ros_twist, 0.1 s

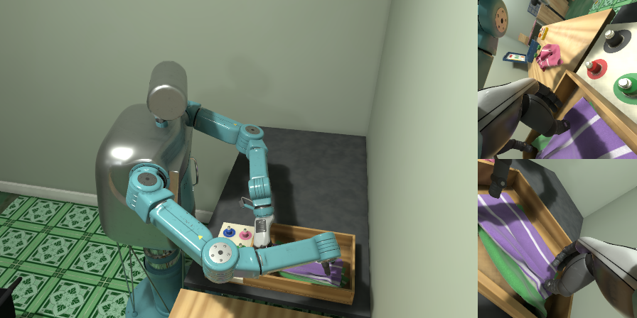R 626 -260 74, 17 -3 -98, 17 98 0, 31, tips 15 24 124, 21 70 125, 4 70 125. L 444 -228 74, 34 -6 -94, 17 99 0, 30, tips 15 -25 125, 21 -69 125, 4 -69 126. Base. Camera 435 -1082 1072, -8 81 -58, 100 7 -4

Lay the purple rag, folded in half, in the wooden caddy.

right_twist: {linear: {x: -0.031, y: -0.027, z: 0.195}, angular: {x: 0.00, y: -0.01, z: -0.09}}
right_gripper: {position: 0.044}
right_thumb: {thumb_x: 0.000, thumb_y: 0.027, thumb_z: 0.001}
right_index: {index_x: 0.005, index_y: -0.027, index_z: 0.000}
right_middle: {middle_x: 0.005, middle_y: -0.027, middle_z: 0.000}
left_twist: {linear: {x: 0.011, y: 0.050, z: 0.199}, angular: {x: -0.01, y: -0.01, z: 0.08}}
left_gripper: {position: 0.044}
left_thumb: {thumb_x: 0.000, thumb_y: -0.033, thumb_z: -0.005}
left_index: {index_x: 0.000, index_y: 0.036, index_z: 0.000}
left_middle: {middle_x: 0.000, middle_y: 0.036, middle_z: 0.000}
cmd_vel: {linear: {x: 0.000, y: 0.000}, angular: {z: 0.00}}
